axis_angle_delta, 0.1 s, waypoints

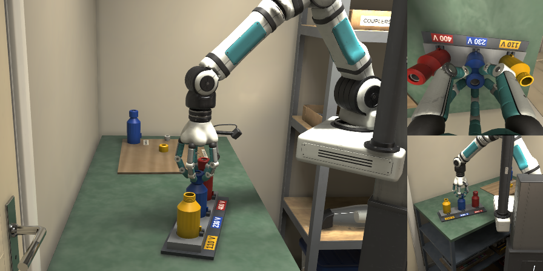R 351 440 152, 0 0 -100, 42 91 0, 35, tips 0 -25 148, 24 -8 147, 15 21 148, -16 21 148, -25 -8 147. Base. Camera -265 1391 581, 51 -81 -27, -84 -55 4

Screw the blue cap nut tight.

position: 0.0 0.0 -0.1; rotation: -0.01 0.00 -1.00 8.5; gripper: 2.0; thumb: 0.0 1.0 -0.6; index: -1.4 0.4 -0.8; middle: -0.9 -1.3 -0.9; ring: 1.0 -1.3 -0.9; little: 1.5 0.5 -0.8
base: 0.0 0.0 0.0
